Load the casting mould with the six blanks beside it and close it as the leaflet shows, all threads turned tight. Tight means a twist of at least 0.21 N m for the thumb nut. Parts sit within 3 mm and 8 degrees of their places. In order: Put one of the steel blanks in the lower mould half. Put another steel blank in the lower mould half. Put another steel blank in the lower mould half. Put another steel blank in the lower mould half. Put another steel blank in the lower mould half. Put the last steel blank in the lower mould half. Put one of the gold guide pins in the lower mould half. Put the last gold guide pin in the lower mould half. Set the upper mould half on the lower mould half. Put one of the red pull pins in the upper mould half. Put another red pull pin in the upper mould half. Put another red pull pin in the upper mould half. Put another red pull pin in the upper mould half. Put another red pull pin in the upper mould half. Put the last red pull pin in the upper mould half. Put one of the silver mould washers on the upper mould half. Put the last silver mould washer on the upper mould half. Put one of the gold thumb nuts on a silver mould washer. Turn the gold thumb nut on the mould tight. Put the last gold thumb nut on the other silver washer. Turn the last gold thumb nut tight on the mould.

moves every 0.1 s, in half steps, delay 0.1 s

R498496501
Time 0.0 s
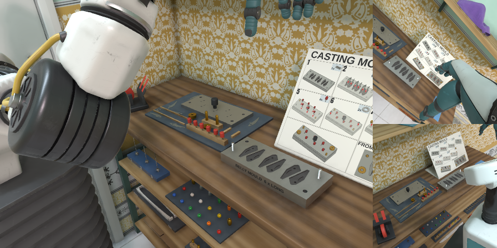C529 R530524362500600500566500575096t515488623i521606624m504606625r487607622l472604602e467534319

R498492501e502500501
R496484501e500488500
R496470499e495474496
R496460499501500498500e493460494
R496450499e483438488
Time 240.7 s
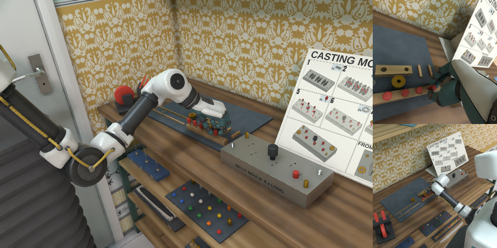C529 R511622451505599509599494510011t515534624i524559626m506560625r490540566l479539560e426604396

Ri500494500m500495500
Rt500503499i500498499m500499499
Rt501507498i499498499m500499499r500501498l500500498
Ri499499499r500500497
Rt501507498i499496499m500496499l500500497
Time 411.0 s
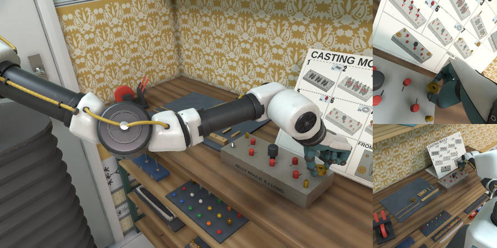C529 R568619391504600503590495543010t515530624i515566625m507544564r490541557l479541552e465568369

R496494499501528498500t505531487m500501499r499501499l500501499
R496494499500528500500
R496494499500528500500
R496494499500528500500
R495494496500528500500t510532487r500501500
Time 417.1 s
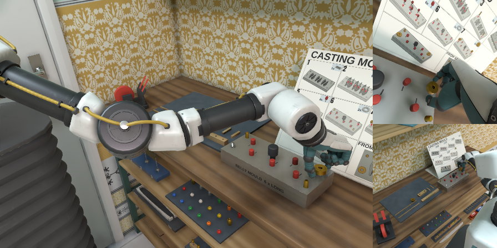C529 R569619391504600503589495546022t515521624i515572626m506543574r490540566l478539559e466568369

R494494500t500504500i500494499
hold
Rt500504500i500495500
Rt500504500i500501500
hold
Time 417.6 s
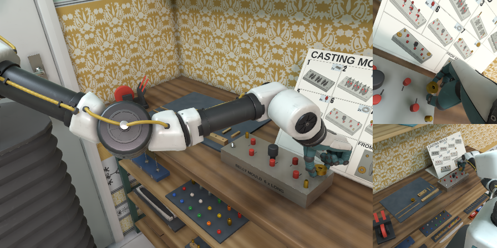C529 R569619391504600503589495546016t515525624i515568625m506543574r490540566l478539559e466568369

Rt500503500
Rt500501500
Rt501510498i501490498m500500499r500500499l501500499
Rt502522493i503478493m500500497r500500497l501500498
Rt504531487i505469487l501500497
Rm500500497r500500497
Rt504531487i505470488m500500497r500500497l501500498
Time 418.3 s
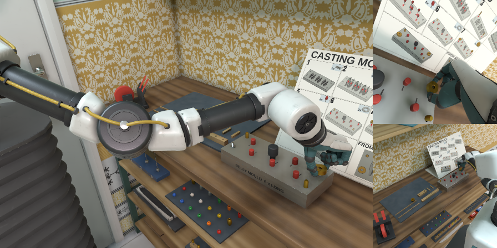C529 R568619391504600503589495546010t515530624i515566624m506544572r490540563l479539557e466568369

R496494499m500500497r500500497l500500498
Rm500500497r500500497l500500498
hold
Rm500500497r500501497l500501498
hold
Rm500500497r500501498l500501498
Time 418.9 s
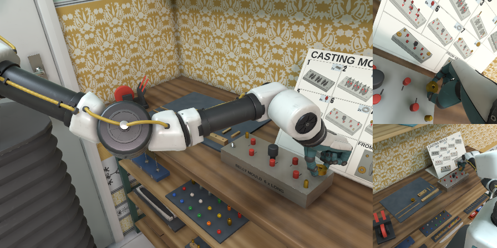C529 R569619391504600503589495545010t515530624i517566625m506544567r490540559l479540553e466568369

R495494503
Rm500501498r499501499l500501499
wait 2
R495494503500512500500t504531487r500501499
R495494503500522500500
R495494503501528498500
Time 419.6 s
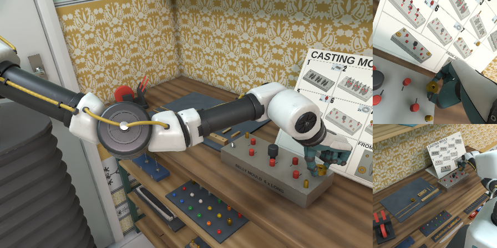C529 R569619391504600503590495542011t515530624i517566625m506545563r490542557l478541551e465569369

R496494501501528498500
R496494501500528500500t508531487
R496494499500528500500
R496494499500530500500t511531487
R496494499500530500500
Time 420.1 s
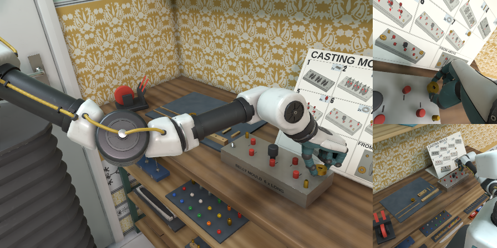C529 R568619392505600502598495521010t510530623i518566625m506545563r490543556l478542551e463573369

R496494499500528500500t514531487
R496494499498528499500
R497494497498522499500t517531487i502470487
R497494497500514500500
R495494496500512500500t520531486
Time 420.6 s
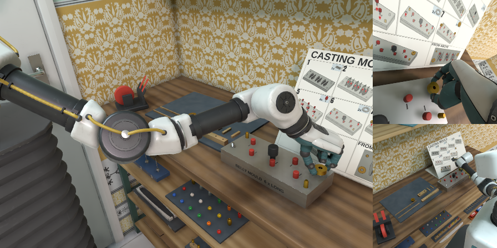C529 R568619392505600501600495495009t506531623i519566625m506545563r490543556l478542551e462575374

R496496499500498500500
Ri505473489
hold
R497494511
hold
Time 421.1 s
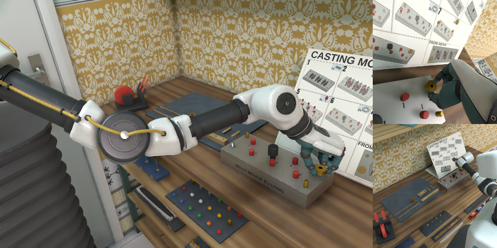C529 R568619390505600500600495494009t514531623i515565625m506545563r490543556l478542551e462575374

R497496503500500500500
R497496503
hold
Rt511530487
Rt509523491i503479492
Rt503508498i501493498
Rt500499500i500501500
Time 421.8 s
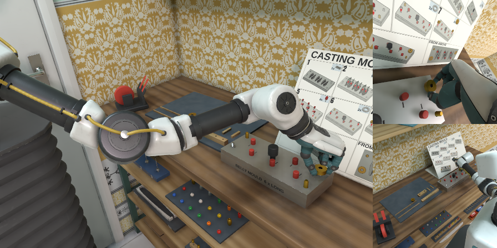C529 R568619390505600499600495494009t515531623i516565625m506545563r490543556l478542551e462575373

Rt500497500i500503500
Rt501496500i500505500
Rt502492500i500506500m500499505r500499502l500499501
Rt503493500m500500506r500498506l501498505
Ri500500501m500500506r500498506l500499504
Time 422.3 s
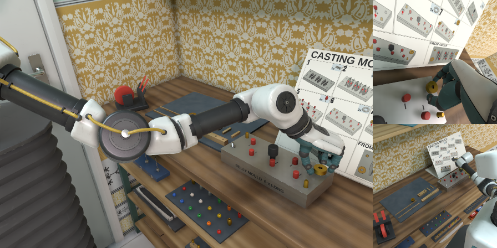C529 R568619391505600500600495494020t514523624i515572625m506544566r490542557l478541552e462575374

R496496499t500499501m500500506r500500502
Ri500499500r500500502l500500502
Rt500501501r500500502l500500503
Rt500501500m500500502l501500502
Rr500500502l501500502
Rr500500502
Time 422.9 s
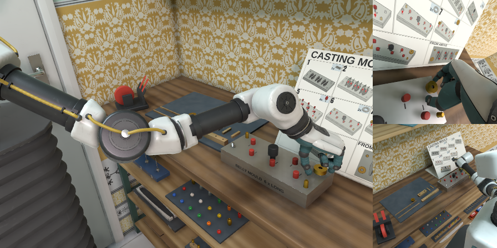C529 R568619391505600500600495494022t515521625i515572625m506544574r490541564l478540558e462575374

Rr500500502
R497496497l500499501
R497496497501500498500
hold
R496496499
R496496499
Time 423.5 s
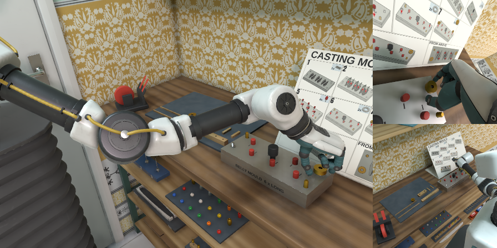C529 R569619390505600500600495494021t515522624i515572625m506544574r490540566l478539560e462575373

hold
R497496503500492500500
R495494509500478500500
R495494509500468500500
R496494505501464498500
R498494499501464498500
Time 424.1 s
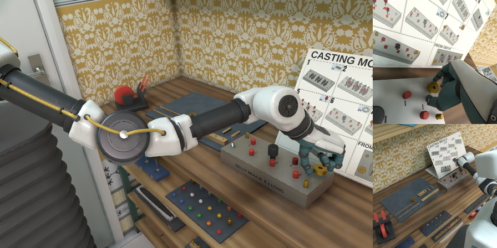C529 R568619392505600501600495508021t515522624i515572625m506544574r490541566l478539560e462574371

R496494499500466500500
R496494499500466500500
R496496501500466500500
R496496499500472500500
R496494499
